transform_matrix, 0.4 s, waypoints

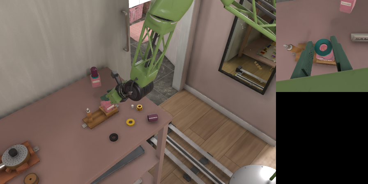R 988 -38 957, 73 -30 -62, -38 -92 0, 38. Base. Camera 693 659 1689, 14 -71 -69, -98 -19 0
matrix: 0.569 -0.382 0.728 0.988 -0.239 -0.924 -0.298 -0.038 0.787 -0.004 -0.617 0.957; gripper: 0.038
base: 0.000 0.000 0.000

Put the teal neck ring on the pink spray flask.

matrix: 0.570 -0.382 0.727 0.988 -0.238 -0.924 -0.298 -0.038 0.786 -0.003 -0.618 0.951; gripper: 0.030
